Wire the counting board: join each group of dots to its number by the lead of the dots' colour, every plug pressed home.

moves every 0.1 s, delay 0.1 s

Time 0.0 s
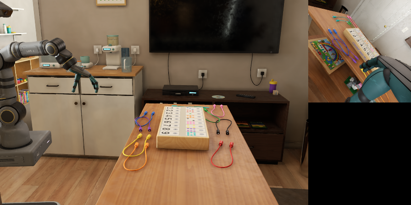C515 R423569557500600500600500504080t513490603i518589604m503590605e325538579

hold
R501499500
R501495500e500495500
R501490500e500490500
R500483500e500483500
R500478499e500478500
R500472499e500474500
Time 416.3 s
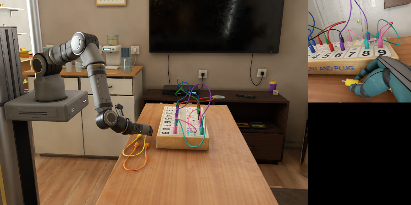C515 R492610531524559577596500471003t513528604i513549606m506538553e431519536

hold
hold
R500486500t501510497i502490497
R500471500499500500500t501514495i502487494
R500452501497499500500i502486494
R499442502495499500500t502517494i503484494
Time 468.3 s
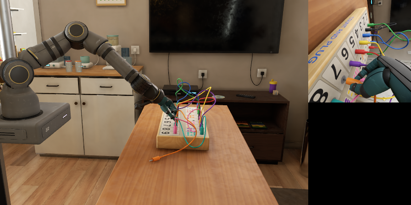C515 R521595535556579473544500590002t513529604i513550605m506538553e424511537

Rt503517493i503482492
Rt503520492i504480491
Rt504523490i505478489
R500502499t504526488i505475487
R499503499
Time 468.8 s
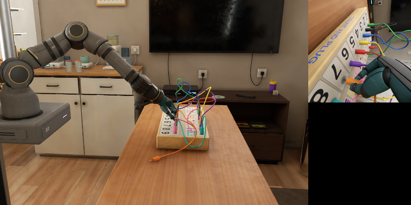C515 R521595535556579473544500590001t514529604i513549605m506538553e424511537

R498504499
R498506499
R499507499
R499508499
R499509498
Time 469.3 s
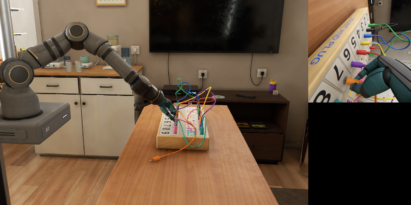C515 R521596535556579473544500590001t513530604i513549605m506538553e424511537

R499511498
R500511497
R501512497
R501511497
hold
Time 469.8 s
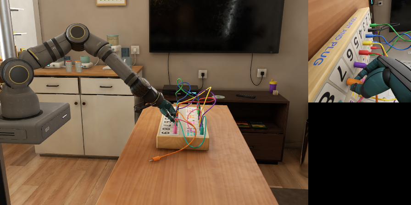C515 R521598535556578473544499590001t512530604i513549605m506538553e425512537

hold
hold
R501505498t506520492i504481491
R501502498t502507498i501493498
R501500498t500499500i500501500
R501499498t500499500
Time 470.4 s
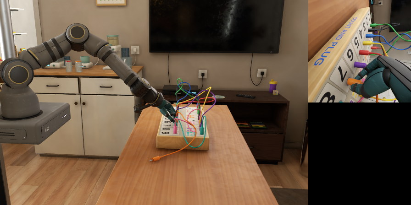C515 R521598535556578473544499590002t511529604i513550605m506538553e425512537

R501497498t500498500i500501500
R499494499t500498500i500501500
R494488501t500494500i500505500m500500501
R490481504501500502500t501492500i500509499m500501503
R490475504504500507500i500507500m500500504
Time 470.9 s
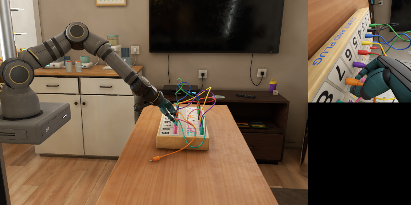C515 R520596535556579473544500590009t511524604i513554605m506538553e424511537

R494473503507500513500i500503500m499500505
R498473500509500518500m499500505
R501474498510500520500m500499504
R502474497510500521500m500499503
R503474496510500522500m500499503
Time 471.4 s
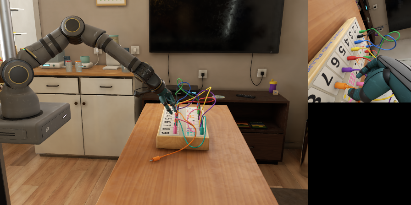C515 R518586537540590482544499590016t512519604i513559605m505537560e423505533

R503470497509500521500m500500501
R502466497509500519500m500500501
R502463497508500516500
R501464497507501513500
R501473498504500509500
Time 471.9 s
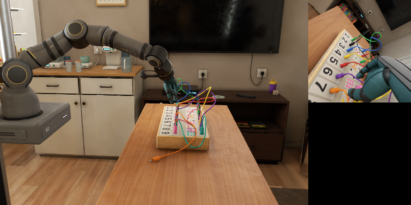C515 R518574536515599493543500590016t512519604i513559605m505537562e427509528

R500485499
R500495499501500502500
hold
hold
hold
R493501496501495501500
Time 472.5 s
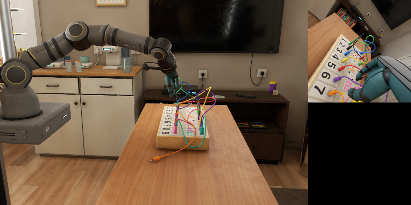C515 R518569536509600496544500590016t512519604i513559605m505537562e429511525

R486503491502491503500
R477504486502485505500
R472506482502482506500e503500491
R469507481502479508500
R468508480502479508500
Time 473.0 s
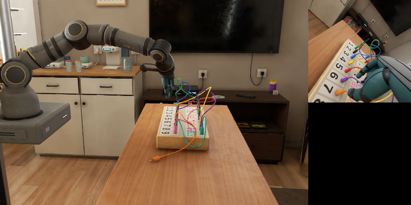C515 R513570533505600498532500595016t512519604i513559605m505537562e429510523

R467508480502478509500
R467508480501478509500
R467508481501478509500
R468508481500479509500
R470507482500480508500
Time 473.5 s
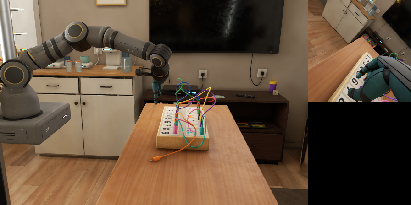C515 R499573525494600500503500600016t512519604i513559605m505537562e431511519

R472506484499481508500
R475506486499483507500
R479505488499486506500
R482504490499488505500
R486503492499491504500
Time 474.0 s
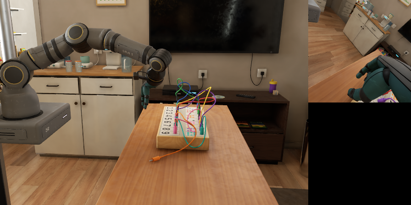C515 R488576519484599497476500597016t512519604i513559605m505537562e432512518

R491502495
R495501497500497501500e501502504
hold
R499500499500499500500
hold
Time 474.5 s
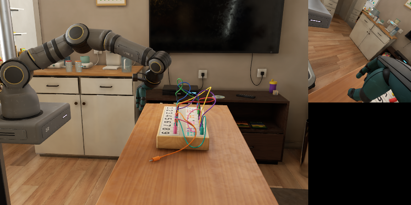C515 R484577517482598495470499595016t512519604i513559605m505537562e432513518

hold
B503498500
B513493500
B527487500
B541480500
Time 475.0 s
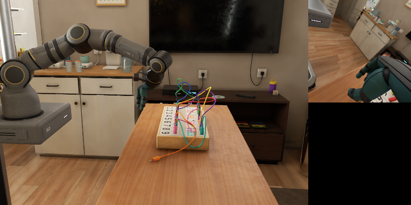C515 R488577514482598494469500595016t512519604i513559605m505537562e436513516

B551476500
B555473500
B555473500
B550475500
B541480500
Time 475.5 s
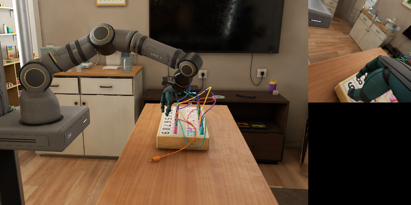C515 R511577500482598495469500595016t512519604i513559605m505537562e456513503

B527487500
B513494500
hold
hold
hold
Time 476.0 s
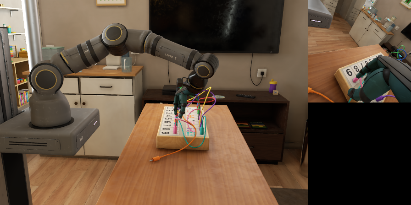C515 R520577495482598495469500595016t512519604i513559605m505537562e467513496

hold
hold
hold
R493499496499495502500
R486500491499490503500
R477501486498485505500
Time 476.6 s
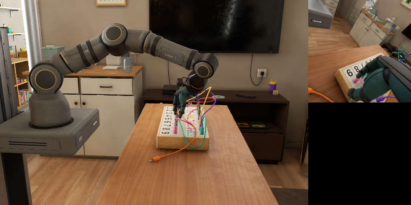C515 R519577494481598493466500594016t512519604i513559605m505537562e467513497

R472506484497482506500
R471521484496481507500
R474537486496482506500
R480549488497486505500e508520509
R486553491498491503500e509524507
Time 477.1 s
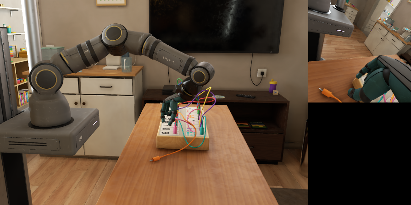C515 R509584488477596485446500584016t512519604i513559605m505537562e467513499

R489550493499495502500
R490544494
R491536494
R493528494
R495518496
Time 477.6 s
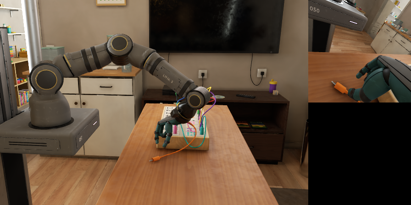C515 R504602485475595482441500581016t512519604i513559605m505537562e470521500

hold
hold
hold
hold
R499506498500499500500
R497513497
